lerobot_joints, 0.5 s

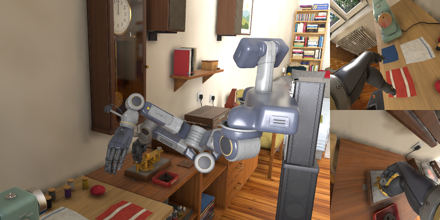R joints -33 48 30 71 -50 -86 43, 615 -155 98, 0 0 -100, 71 -71 0, 15, tips 9 31 123, 24 62 125, 6 59 124, -10 43 56, -22 42 51. L joints -46 77 56 81 -95 -100 59, 533 210 248, 12 -11 -99, 3 -99 11, 96, tips 15 12 123, 21 -106 124, 4 -106 125, -13 -107 122, -28 -104 102. Torso joints 518. Base. Camera -1 1128 709, 34 -91 -24, -94 -35 2
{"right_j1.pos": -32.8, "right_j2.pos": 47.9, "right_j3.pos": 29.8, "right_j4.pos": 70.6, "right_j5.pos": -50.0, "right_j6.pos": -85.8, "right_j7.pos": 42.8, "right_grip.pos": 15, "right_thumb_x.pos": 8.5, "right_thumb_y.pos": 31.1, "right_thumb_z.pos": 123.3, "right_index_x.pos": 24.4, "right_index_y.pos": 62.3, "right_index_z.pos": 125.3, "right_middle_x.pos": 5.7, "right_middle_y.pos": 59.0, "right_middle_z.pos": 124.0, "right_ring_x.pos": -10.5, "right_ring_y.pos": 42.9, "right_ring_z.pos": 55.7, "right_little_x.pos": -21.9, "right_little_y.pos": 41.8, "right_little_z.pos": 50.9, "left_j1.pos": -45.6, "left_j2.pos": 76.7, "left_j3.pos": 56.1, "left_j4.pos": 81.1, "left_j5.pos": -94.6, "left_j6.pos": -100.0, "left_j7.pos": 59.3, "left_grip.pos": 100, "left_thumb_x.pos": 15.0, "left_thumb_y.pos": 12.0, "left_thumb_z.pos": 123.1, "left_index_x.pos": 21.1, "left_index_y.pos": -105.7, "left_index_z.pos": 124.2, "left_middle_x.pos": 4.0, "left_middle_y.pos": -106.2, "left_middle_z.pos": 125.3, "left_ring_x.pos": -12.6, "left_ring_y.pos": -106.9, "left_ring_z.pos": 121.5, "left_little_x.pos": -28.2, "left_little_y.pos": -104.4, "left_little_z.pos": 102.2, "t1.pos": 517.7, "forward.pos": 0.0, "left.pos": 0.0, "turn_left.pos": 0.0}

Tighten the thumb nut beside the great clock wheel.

{"right_j1.pos": -32.8, "right_j2.pos": 48.4, "right_j3.pos": 29.8, "right_j4.pos": 70.1, "right_j5.pos": -50.1, "right_j6.pos": -86.0, "right_j7.pos": 43.3, "right_grip.pos": 31, "right_thumb_x.pos": 10.4, "right_thumb_y.pos": 21.1, "right_thumb_z.pos": 123.4, "right_index_x.pos": 24.2, "right_index_y.pos": 72.2, "right_index_z.pos": 125.3, "right_middle_x.pos": 5.6, "right_middle_y.pos": 70.2, "right_middle_z.pos": 124.1, "right_ring_x.pos": -10.5, "right_ring_y.pos": 41.9, "right_ring_z.pos": 57.7, "right_little_x.pos": -22.0, "right_little_y.pos": 40.8, "right_little_z.pos": 51.9, "left_j1.pos": -45.6, "left_j2.pos": 76.7, "left_j3.pos": 56.1, "left_j4.pos": 81.1, "left_j5.pos": -94.6, "left_j6.pos": -99.9, "left_j7.pos": 59.3, "left_grip.pos": 100, "left_thumb_x.pos": 15.0, "left_thumb_y.pos": 12.0, "left_thumb_z.pos": 123.1, "left_index_x.pos": 21.1, "left_index_y.pos": -105.6, "left_index_z.pos": 124.2, "left_middle_x.pos": 4.0, "left_middle_y.pos": -106.2, "left_middle_z.pos": 125.3, "left_ring_x.pos": -12.6, "left_ring_y.pos": -106.9, "left_ring_z.pos": 121.5, "left_little_x.pos": -28.2, "left_little_y.pos": -104.4, "left_little_z.pos": 102.2, "t1.pos": 517.8, "forward.pos": 0.2, "left.pos": 0.1, "turn_left.pos": 0.0}
